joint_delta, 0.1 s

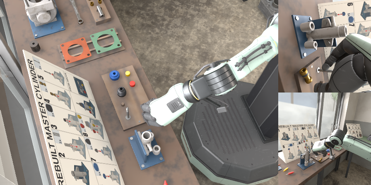R joints -26 -8 113 -30 -65 -14, 528 87 76, 27 -55 -79, 87 49 -4, 19, tips 19 30 149, 20 83 151, 8 52 89, -13 48 79. Torso joints 700. Camera 683 504 985, -13 -47 -87, -96 27 -1

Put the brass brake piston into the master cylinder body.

R490493490471520543501t500500500i500500500m500500500r500500500
